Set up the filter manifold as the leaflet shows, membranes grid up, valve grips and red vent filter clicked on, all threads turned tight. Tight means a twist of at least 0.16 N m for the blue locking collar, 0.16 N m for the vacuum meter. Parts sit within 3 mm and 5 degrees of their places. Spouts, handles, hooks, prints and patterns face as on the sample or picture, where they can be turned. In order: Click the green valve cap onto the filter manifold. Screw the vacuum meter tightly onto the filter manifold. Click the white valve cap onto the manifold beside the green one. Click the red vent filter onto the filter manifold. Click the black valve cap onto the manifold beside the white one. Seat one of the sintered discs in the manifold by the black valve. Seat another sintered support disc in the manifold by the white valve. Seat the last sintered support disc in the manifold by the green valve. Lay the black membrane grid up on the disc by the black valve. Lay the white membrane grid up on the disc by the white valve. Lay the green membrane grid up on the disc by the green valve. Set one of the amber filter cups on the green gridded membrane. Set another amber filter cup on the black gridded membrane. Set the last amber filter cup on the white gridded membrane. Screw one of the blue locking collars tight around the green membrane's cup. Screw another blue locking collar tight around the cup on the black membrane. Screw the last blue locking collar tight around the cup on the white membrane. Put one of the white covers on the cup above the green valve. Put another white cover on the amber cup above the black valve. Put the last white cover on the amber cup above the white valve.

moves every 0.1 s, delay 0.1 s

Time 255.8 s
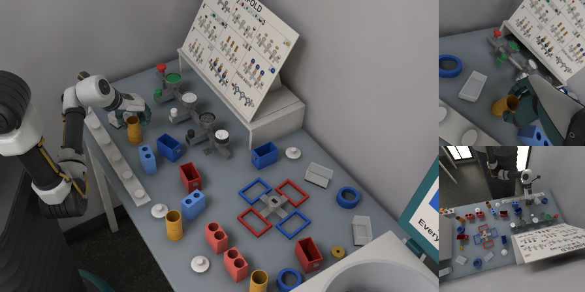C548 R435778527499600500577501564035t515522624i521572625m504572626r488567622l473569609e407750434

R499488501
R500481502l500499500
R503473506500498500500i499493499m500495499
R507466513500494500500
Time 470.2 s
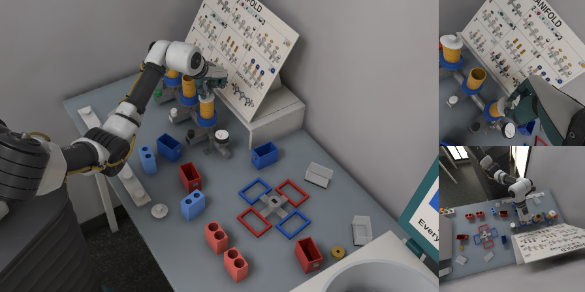C548 R494749528500600500564500577005t515529624i516554625m506545563r490543556l479541551e434724448

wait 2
Rt501509498i501493498
Rt500502499i500498499
Rt500499500i500501500
Rt500496500i500503500
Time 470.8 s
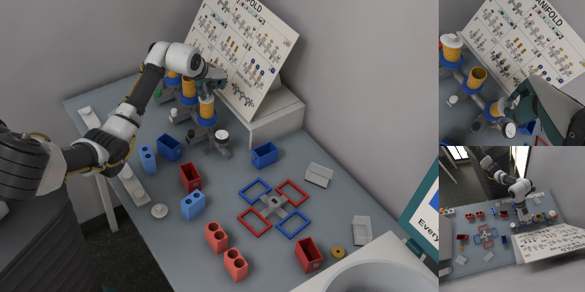C548 R494750528500600500564500577006t515528624i516555625m506545563r490543556l479541551e433724448

Rt500496500i499504500
hold
Rt500501500
Rt500503500i499503500
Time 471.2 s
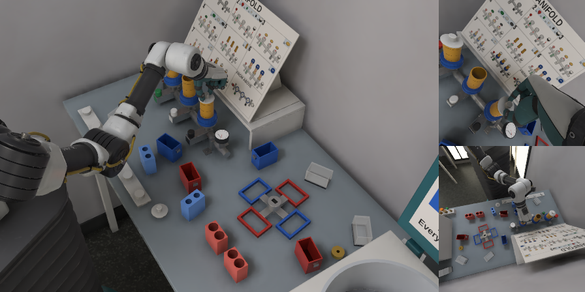C548 R494750528500600500564500577012t515524624i516558625m506545563r490543556l479541551e433724448

Rt500504500
R499498500
R499495499
R497487496
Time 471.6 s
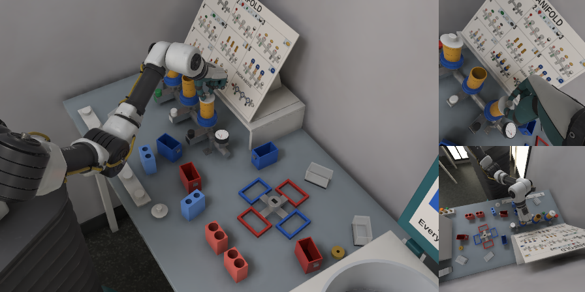C548 R494750528499600500564500577009t515528624i516560625m506545563r490543556l479541551e433724448

R494481490500499500500i499504500m500500502r500499502l500499502
R487485476500494500500m500497504r500497503l501497503
R482496463500489500500m500499507r500498506l500498505
R479507456500486500500t500501500i500501500m500500504r500499504
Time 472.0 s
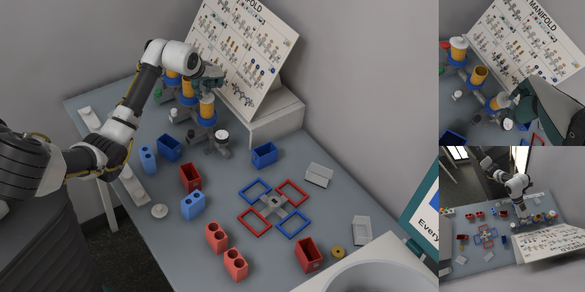C548 R490745522500600500560500580010t515528624i515563625m507543566r490540559l479539554e432727446

R478513454499485500500m500500503r500500503
R478517455499484500500m500500502r500500502l501500502
R478519455499483500500r500500502
R478520456500484500500m500500502r500500502l501500502
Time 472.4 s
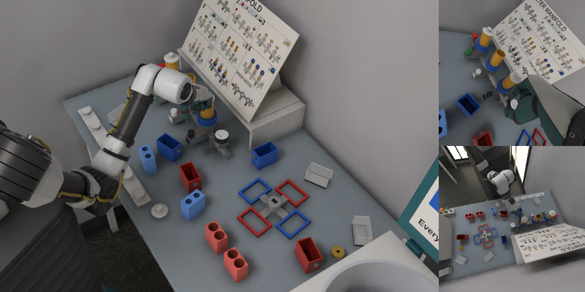C548 R482751503500600500541500591009t515529624i515564625m507543570r490540563l479539557e427739431

R478519455500484501500m500500502r500500502l500500502
R478519455500484501500m500500502r500500502
R479519455500484500500m500500502
R479520456500484500500m499501502
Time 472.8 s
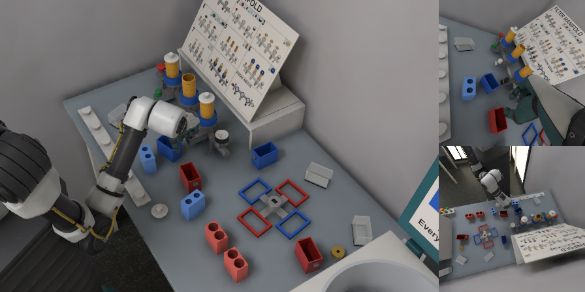C548 R473759484500600501519499598009t515529624i515564625m507543572r490540566l479539559e426748411

R478520456499484501500
R479521457499484501500
R480524459500484500500
R482529465500486500500
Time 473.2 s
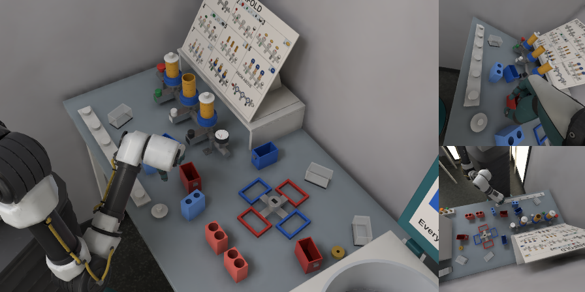C548 R465768466500600500496500600009t515529624i515564625m506543574r490540566l478539560e427750384

R485531473500489501500
R491528484500494501500
R496521494
R499513499
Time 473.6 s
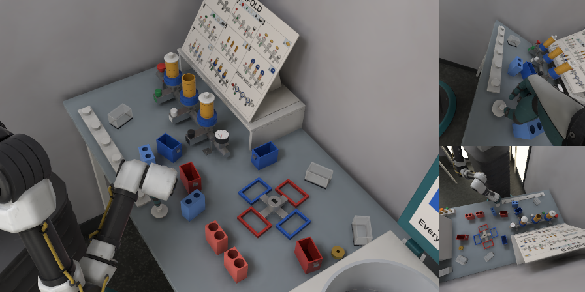C548 R460780456500600500483500599009t515529624i515564625m506543574r490540566l478539560e427746366

R500507501
R500503501
hold
hold
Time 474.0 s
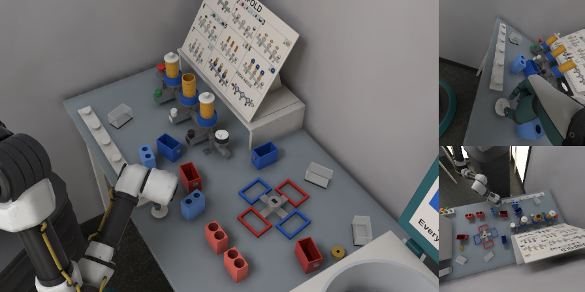C548 R460783456500600500483500599009t515529624i515564625m506543574r490540566l478539560e426746365

hold
hold
R500500502
R500500503
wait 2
Rt500498500i500502500
